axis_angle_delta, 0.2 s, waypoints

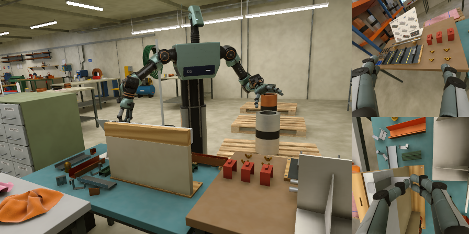R 441 -546 289, 5 -31 -95, -74 62 -24, 0, tips 0 -8 146, 12 8 147, -12 9 147. L 535 287 366, 91 -14 -39, -34 -78 -52, 126, tips 0 75 145, 12 -74 147, -12 -74 147. Base. Camera 1763 -464 614, -96 16 -23, 18 98 -6

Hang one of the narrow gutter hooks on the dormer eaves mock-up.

right position: 0.0 0.0 0.0; rotation: -0.12 -0.99 -0.05 0.1; gripper: 0.4; thumb: 0.0 -0.3 0.0; index: 0.0 0.3 0.0; middle: 0.0 0.3 0.0
left position: 0.0 0.0 0.0
base: 0.0 0.0 0.0
